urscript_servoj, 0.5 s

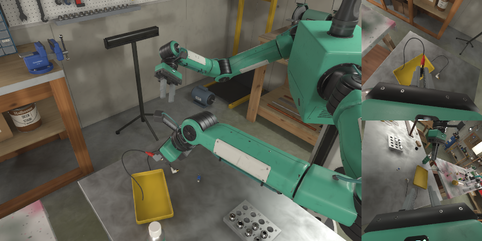R joints 58 9 -40 83 -94 77 -90, 638 107 234, -5 86 -52, 60 44 67, 34. L joints 96 76 -96 112 -100 51 17, 622 379 197, 58 -25 -77, -40 -92 0, 9. Torso joints 656. Camera 488 916 750, 10 -79 -61, -99 -11 -1
servoj([1.0108, 0.1494, -0.7007, 1.4573, -1.6481, 1.3450, -1.5790]) # right
rq_move(175) # right
servoj([1.6673, 1.3257, -1.6704, 1.9623, -1.7399, 0.8847, 0.2954]) # left
rq_move(233) # left
set_torso([0.656])

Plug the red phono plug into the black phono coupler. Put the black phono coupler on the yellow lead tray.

servoj([1.5786, 1.3201, -1.7447, 1.9143, -1.9198, 0.7743, 0.4638]) # left
rq_move(254) # left
